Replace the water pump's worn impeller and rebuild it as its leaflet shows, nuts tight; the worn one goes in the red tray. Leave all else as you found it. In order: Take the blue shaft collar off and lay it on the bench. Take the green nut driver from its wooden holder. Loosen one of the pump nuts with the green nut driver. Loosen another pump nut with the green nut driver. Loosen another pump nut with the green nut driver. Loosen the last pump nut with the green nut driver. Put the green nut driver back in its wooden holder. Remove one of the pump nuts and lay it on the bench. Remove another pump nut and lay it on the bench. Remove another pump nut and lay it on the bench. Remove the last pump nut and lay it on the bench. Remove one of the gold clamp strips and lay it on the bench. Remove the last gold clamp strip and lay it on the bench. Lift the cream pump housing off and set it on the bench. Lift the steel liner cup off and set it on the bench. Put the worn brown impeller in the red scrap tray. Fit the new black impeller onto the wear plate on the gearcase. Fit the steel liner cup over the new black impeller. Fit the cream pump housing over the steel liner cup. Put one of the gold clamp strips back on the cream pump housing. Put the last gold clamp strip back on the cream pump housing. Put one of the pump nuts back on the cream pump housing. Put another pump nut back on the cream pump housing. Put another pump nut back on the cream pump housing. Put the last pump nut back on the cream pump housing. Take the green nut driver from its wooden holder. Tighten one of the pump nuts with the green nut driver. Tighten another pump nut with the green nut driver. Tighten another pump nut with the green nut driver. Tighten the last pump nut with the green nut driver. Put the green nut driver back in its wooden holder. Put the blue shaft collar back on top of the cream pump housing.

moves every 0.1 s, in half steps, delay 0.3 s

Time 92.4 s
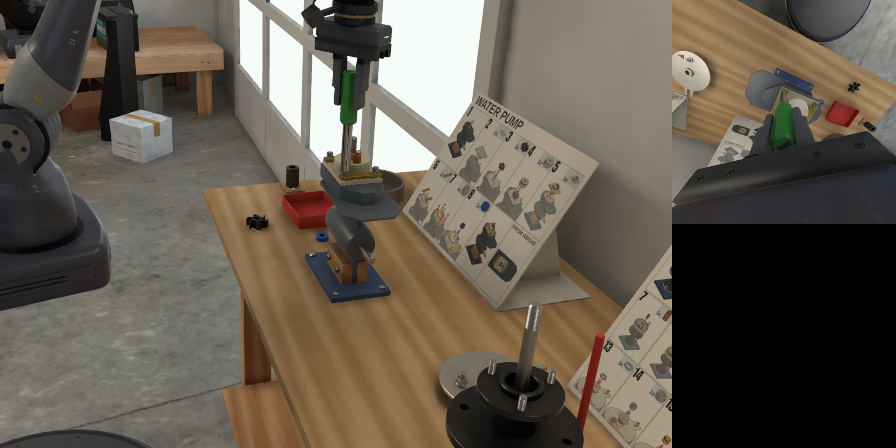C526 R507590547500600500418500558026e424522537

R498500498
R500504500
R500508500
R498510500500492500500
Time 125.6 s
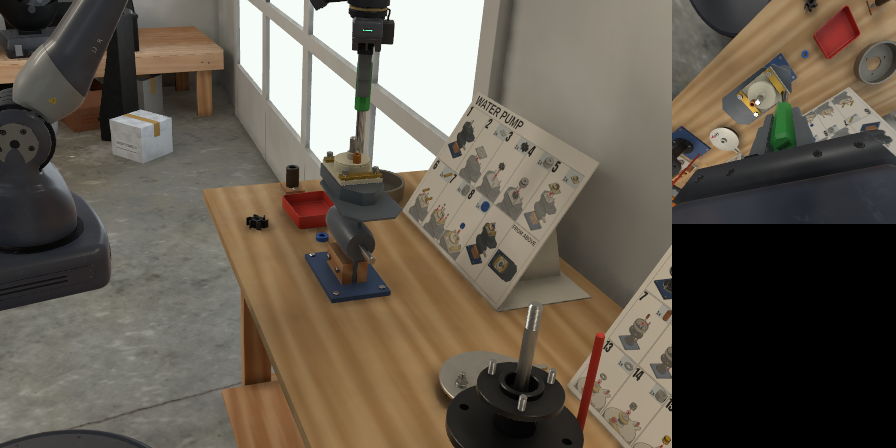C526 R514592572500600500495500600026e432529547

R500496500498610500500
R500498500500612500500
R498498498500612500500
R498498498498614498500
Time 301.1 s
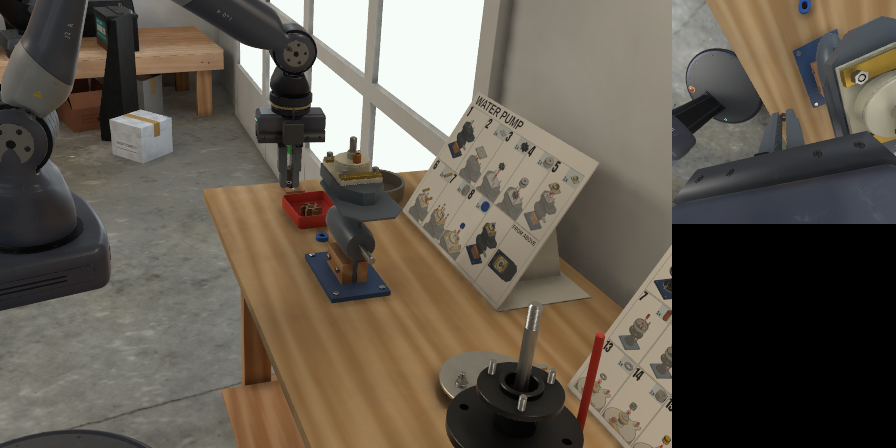C526 R485626555500600500596500529009e417519540

R591486551502392500500
R569512538502406500500
R540526524502428500500
R518520511502460498500
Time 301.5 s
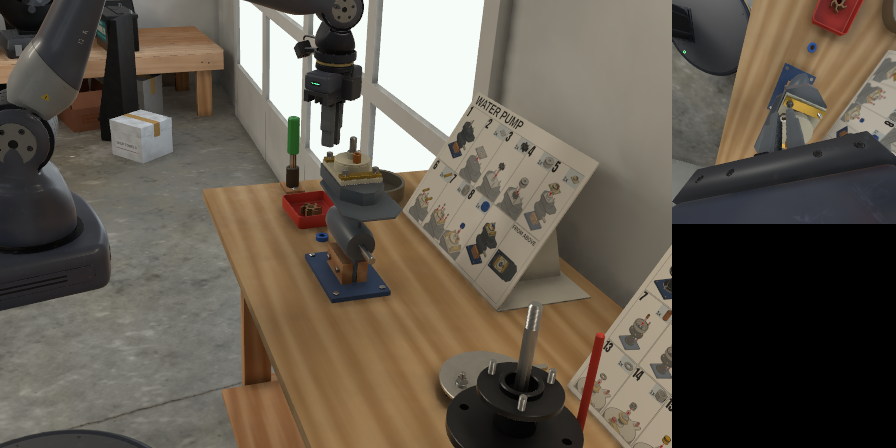C526 R503613565499600500544501590009e427525544

hold
hold
R498498498500500500500
hold
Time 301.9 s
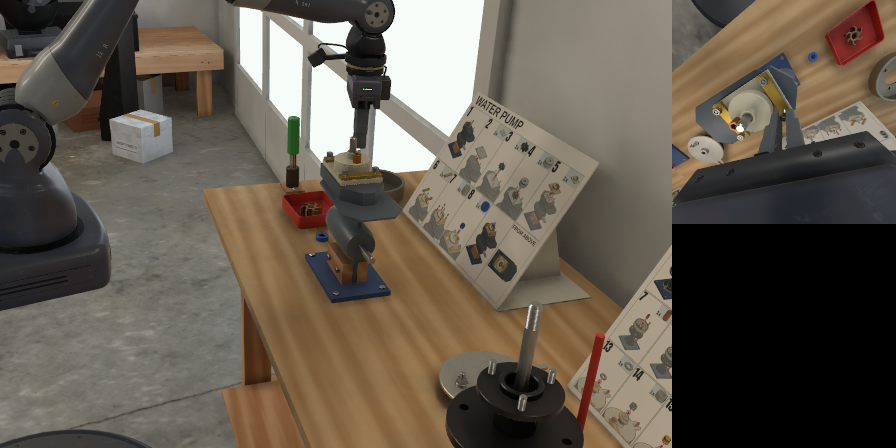C526 R514616571500600500491500600009e436532548

R498500498
R498502498
R498506498
R498508498
R498508498
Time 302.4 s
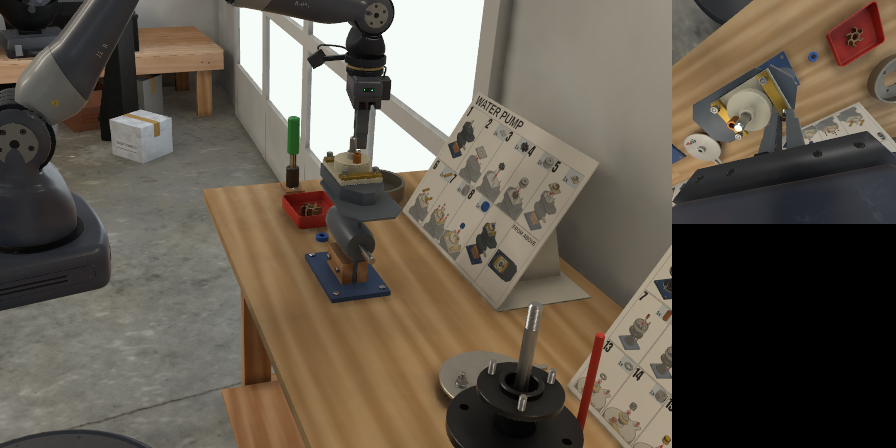C526 R514616571500600500490500600009e436532548

R498506498
R498506498
R498504500
R498504500500504500500
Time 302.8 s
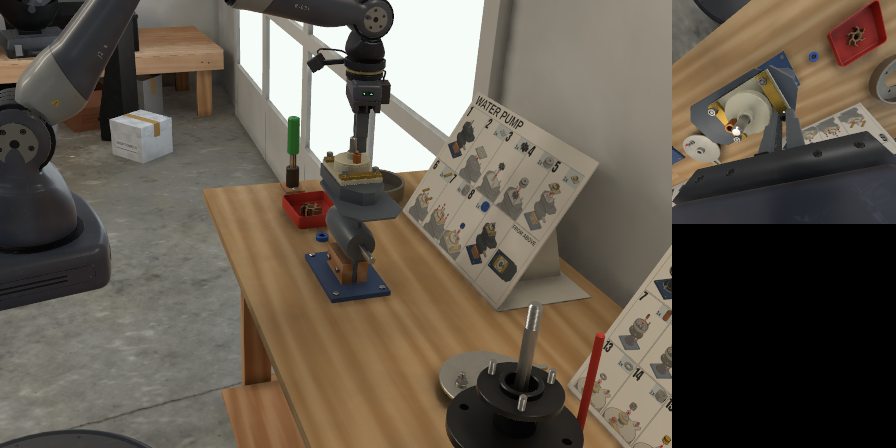C526 R514618571500600500490500600009e436533548

R500502498500518500500
R498500498500534500500
R498500498500552500500
R498500498500568500500
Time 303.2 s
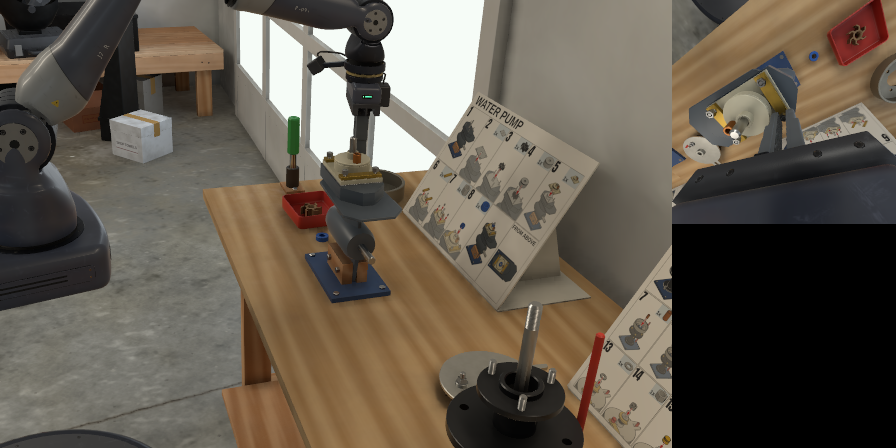C526 R514619571500600500493500600009e437533549

R498500498500586500500
R498500498498602500500
R498500498498608500500
R498500498498610500500
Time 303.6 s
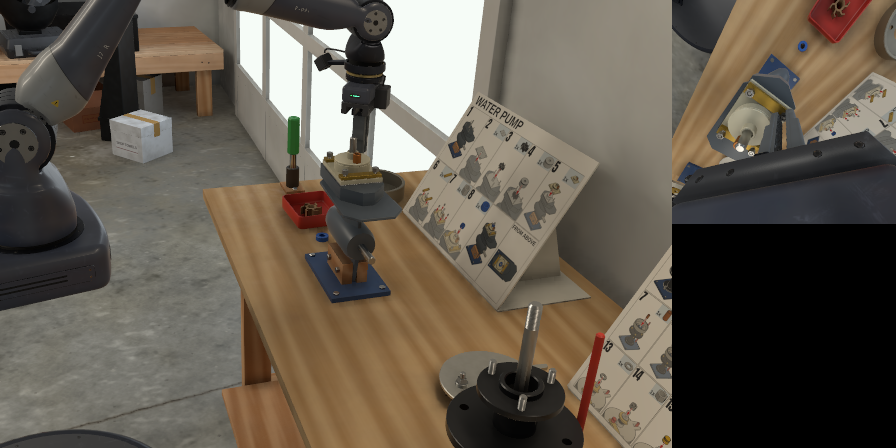C526 R514619571500600500536500593009e437533548

R498498498500608500500
R498498498498610500500
R498498498498610500500
R498498500498610498500
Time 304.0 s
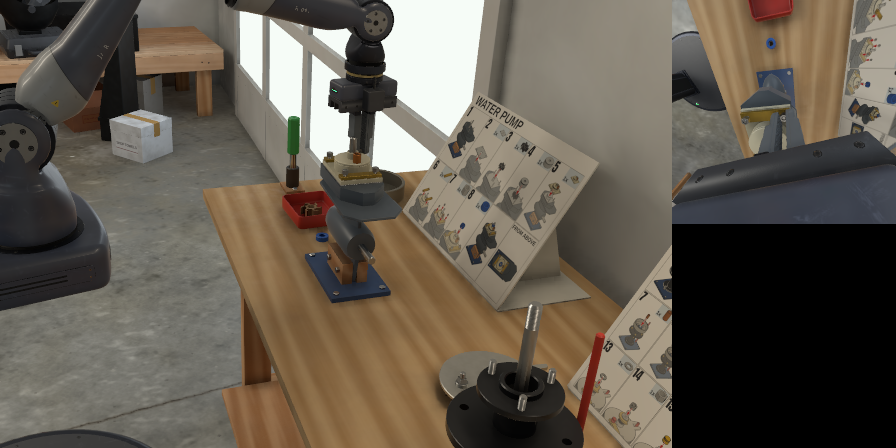C526 R514619571500600500592500539009e437533548

R496500501498610498500
R496500501500610500500
R498498500500610500500
R498498500500610500500
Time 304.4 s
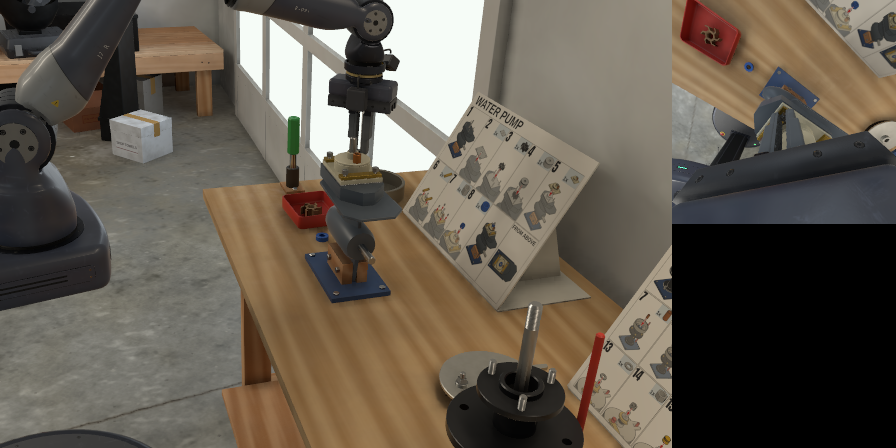C526 R514619571500600500591500459009e437533549

R498498500500610500500
R498498500500610498500
R498500500498610498500
R498500500498612500500
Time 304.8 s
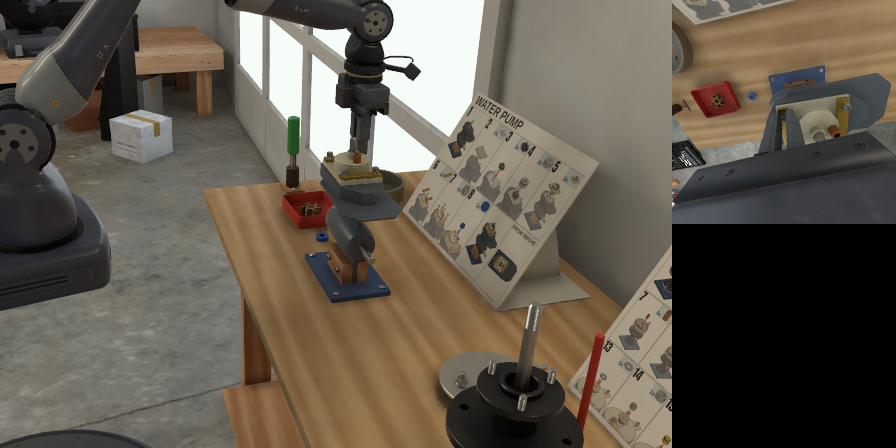C526 R513619571500600500532500405009e437533549

R498498500500610500500
R498498500500610500500
R498498500500612498500
R498498500498610498500
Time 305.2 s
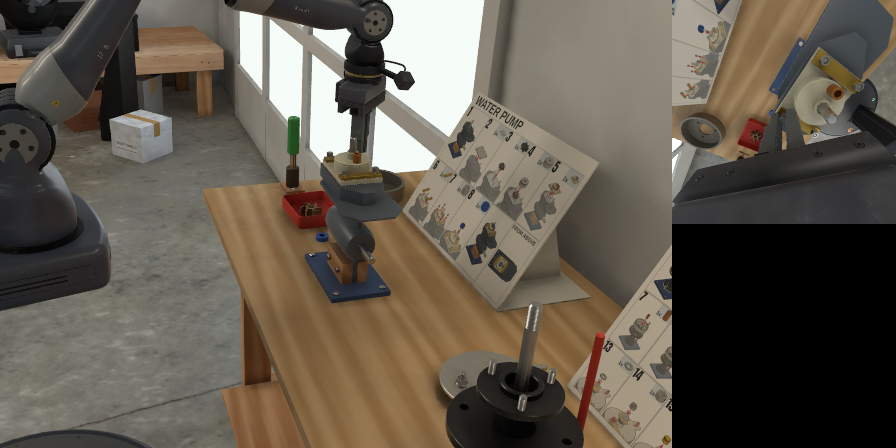C526 R513619572500600500452500412009e437533549

R498498500498610500500
R500498500500612500500
R500498500500610498500
R500498500500610498500
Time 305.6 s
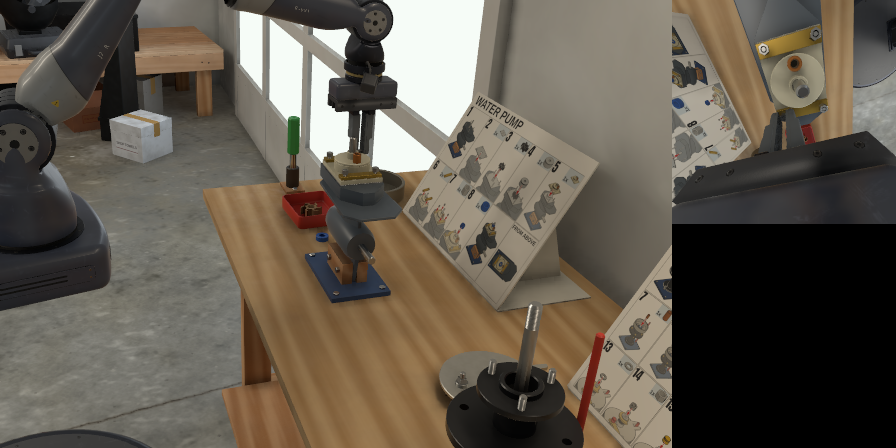C526 R514619572500600499403500475009e436533549

R500498500498610498500
R500498498498604500500
R498496498500566500500
R498494500
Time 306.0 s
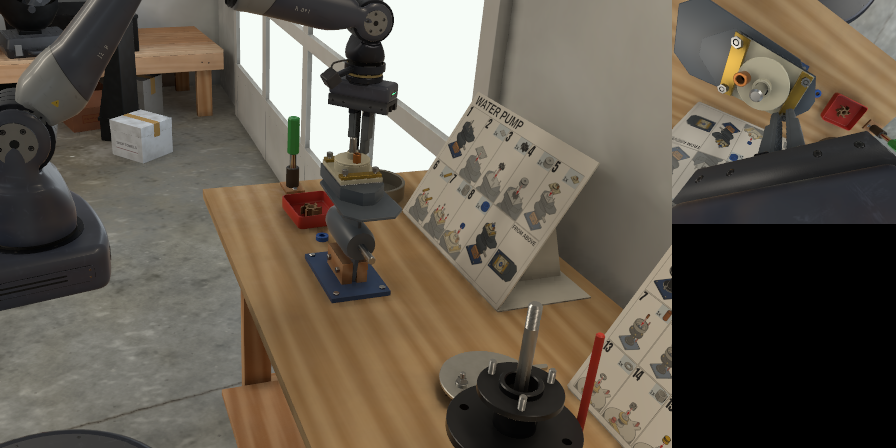C526 R514619572500600500416500554009e437533549

R498494500500504498500
hold
hold
R498496500500500500510
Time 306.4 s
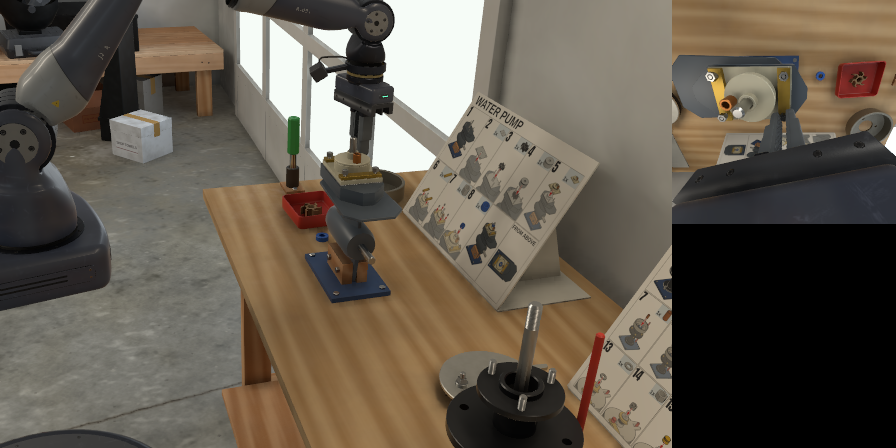C526 R514619572499600500443500582009e437533549

R498498500500500500504
hold
hold
hold
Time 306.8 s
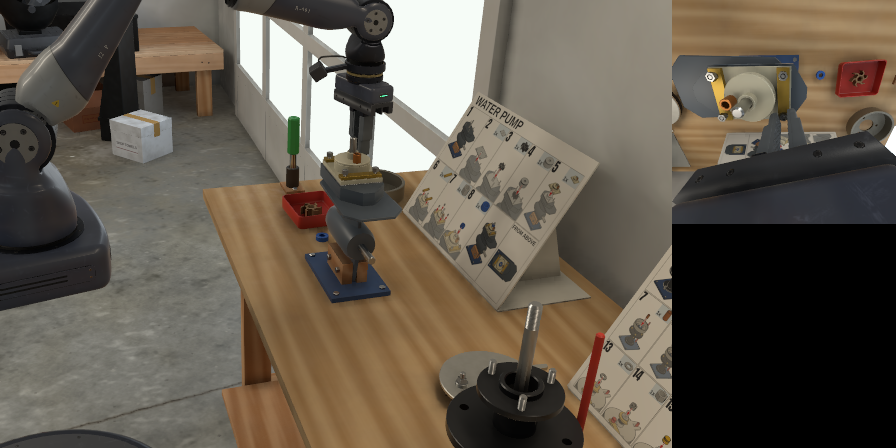C526 R514619572500600500444500583017e437533549

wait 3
R500488498
R498478500502498500500
R491476518502492500500
R480480543500484500500
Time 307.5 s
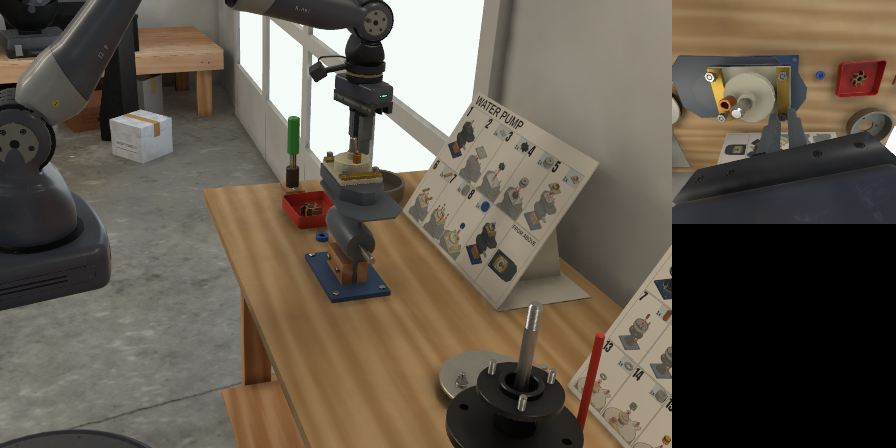C526 R514619572500600499444500583013e437533549

R469490578500474500500
R461500601500468500531
R455506616500468500500
R451510619500468500500
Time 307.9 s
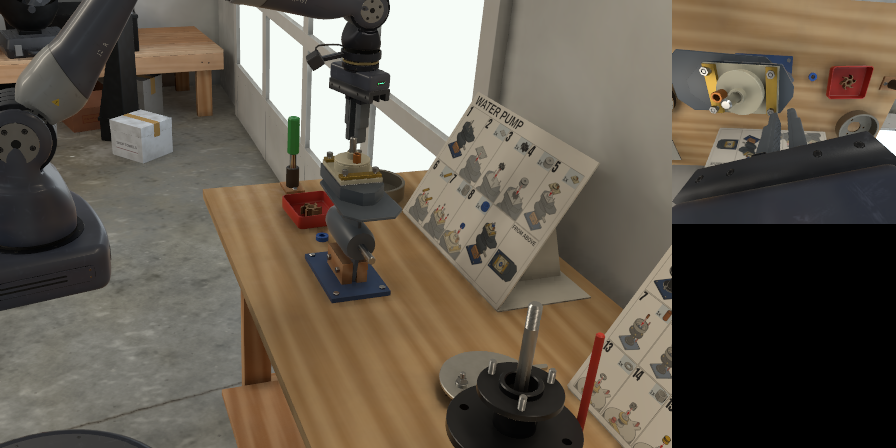C526 R512615576500600500439500579013e435532550

R451512617500466500500
R454514620502466500500
R455514618502468500500
R454518620502466500500
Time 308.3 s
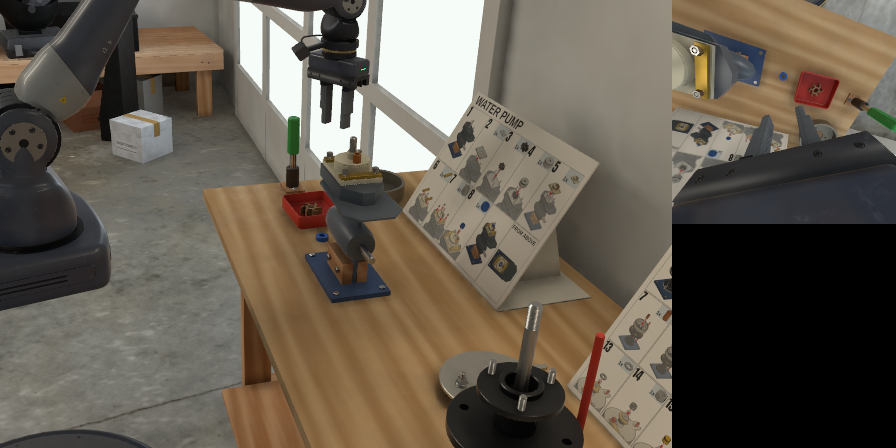C526 R501617603500600499420500560039e432533561

R453518618502466500500
R455518616500468500500
R455522614500468502500
R458526608502468502500
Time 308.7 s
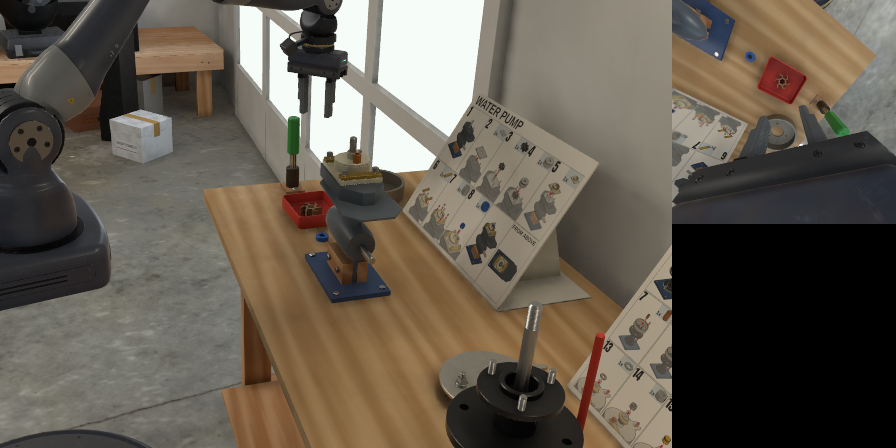C526 R492620630500600500407500537044e430539574

R466530582502472500500
R478530552502480500500
R488518526502488500500
hold
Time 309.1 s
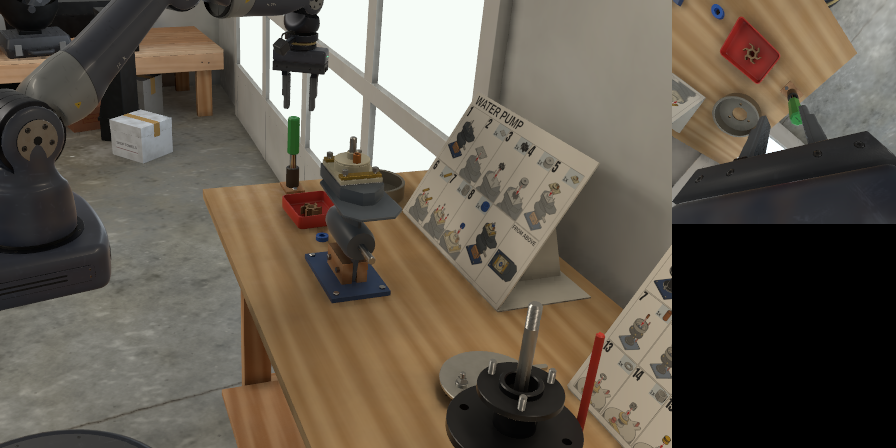C526 R482626654500600500401500514044e429551589

hold
hold
hold
hold
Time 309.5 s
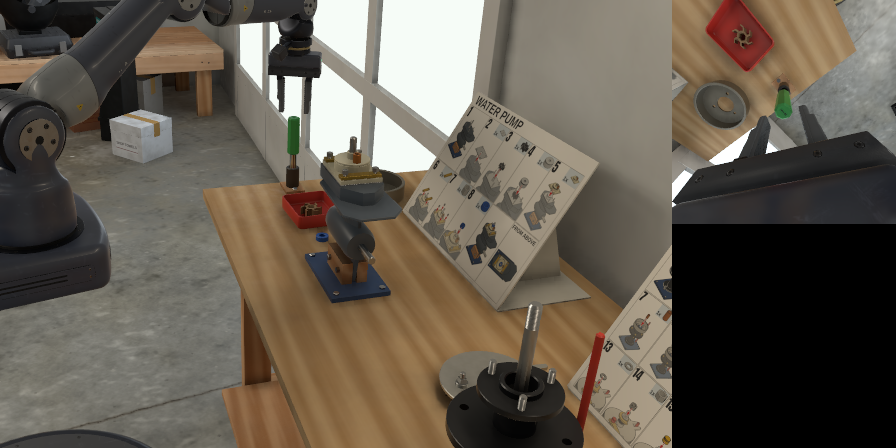C526 R480629659500600500400500506044e428556594

R501498496
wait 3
R499510496
R497526496
R497536496
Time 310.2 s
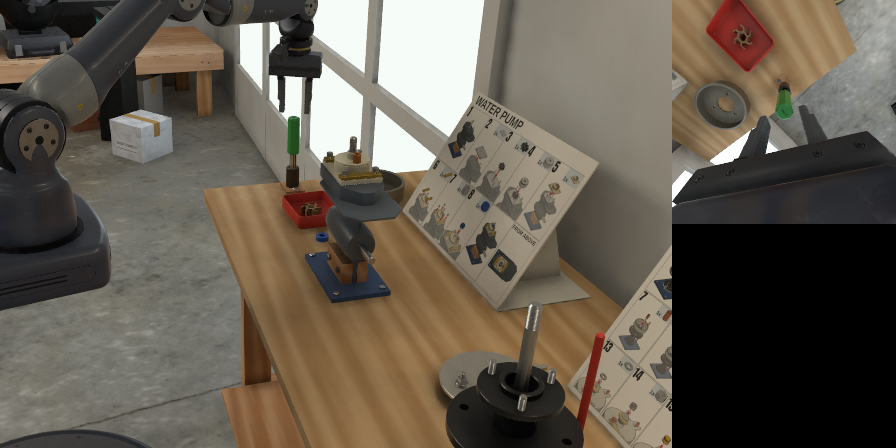C526 R480629659500600500400500507044e428556593

R497542496
R500544498
R500542498
R499532496
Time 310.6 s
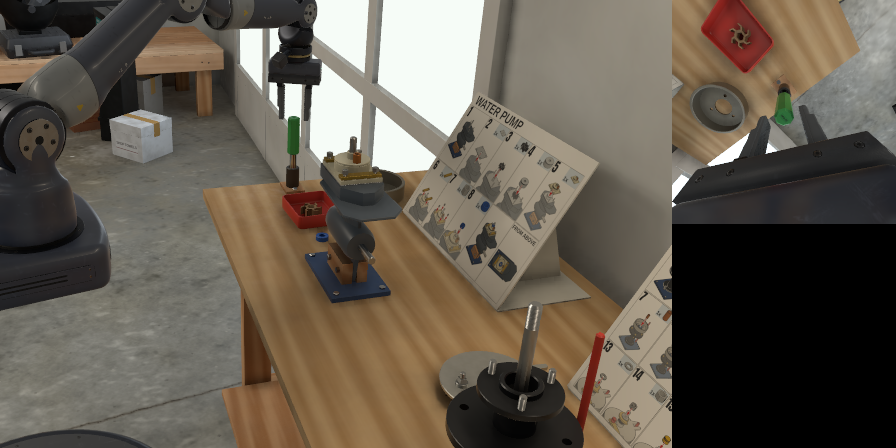C526 R480634659500600500400500507044e429557594

R499524496
R500516498
R500510498500500500460
R500502498500500500460
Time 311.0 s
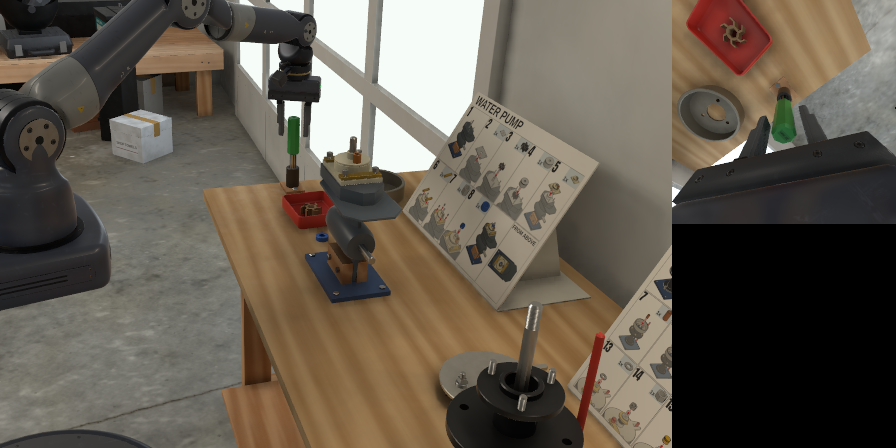C526 R480643659500600500400500507044e430560595

R500498498500500500461
R500498498
hold
hold
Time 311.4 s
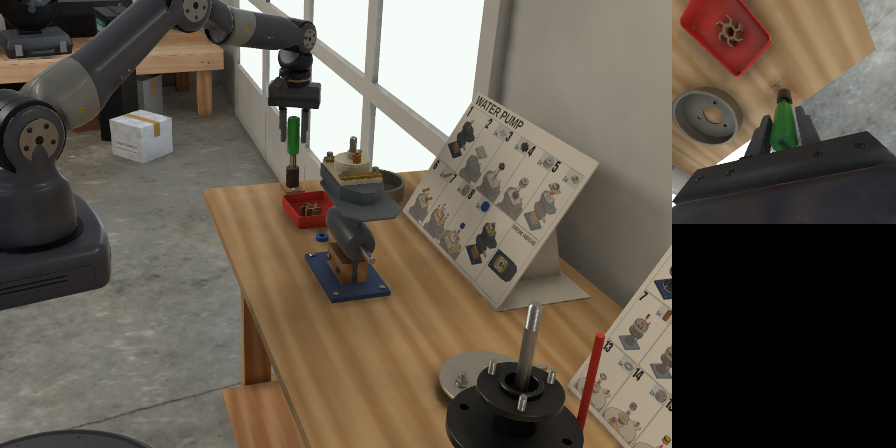C526 R480646659500600500400500507030e430561596

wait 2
R500490498
R500478498
R500460498
R499450496
R499444496
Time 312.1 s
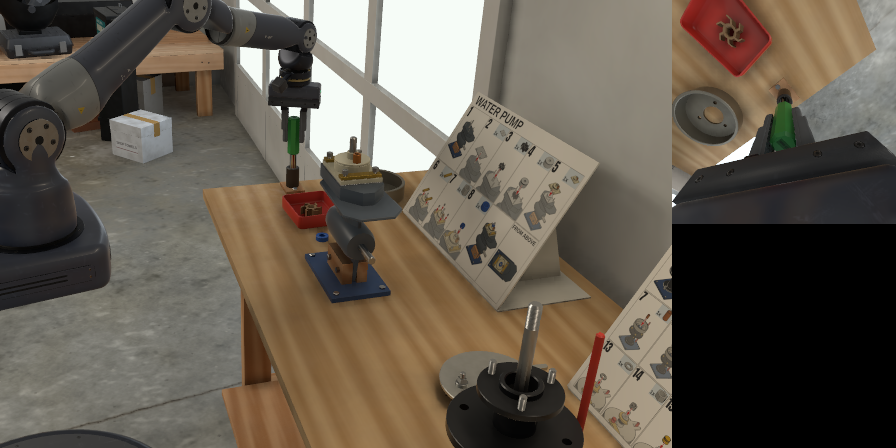C526 R480646659500600500400500507026e430561596

R499442494500494500500
R503440481500470500500
R508440462500442500500
R512438435500412502500
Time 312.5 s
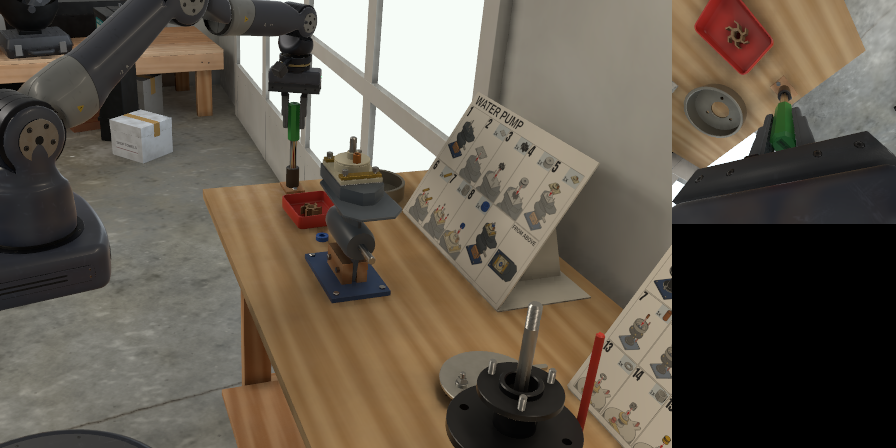C526 R480637659500600500400500507026e429558594

R515440415500392502500
R518442406500384502500
R521444402500382502500
R521450400500382502500
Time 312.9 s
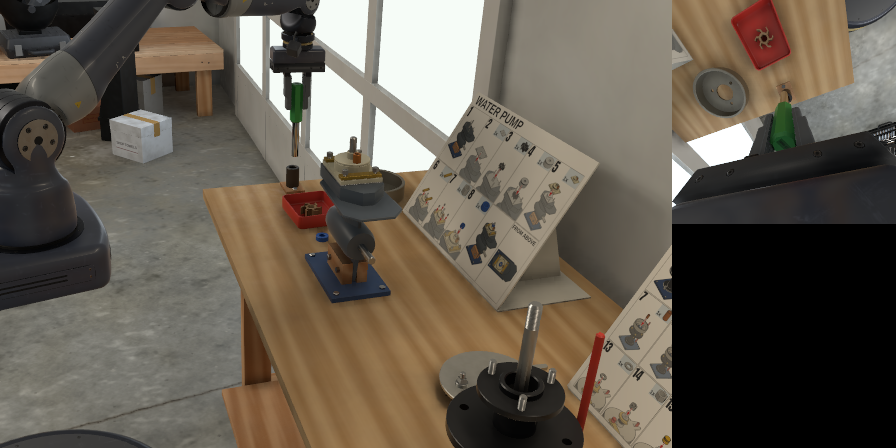C526 R482624651500600500406500466026e428549588

R521452398500380500500
R519452400500382500500
R519454402500382502500
R521454400500382502500
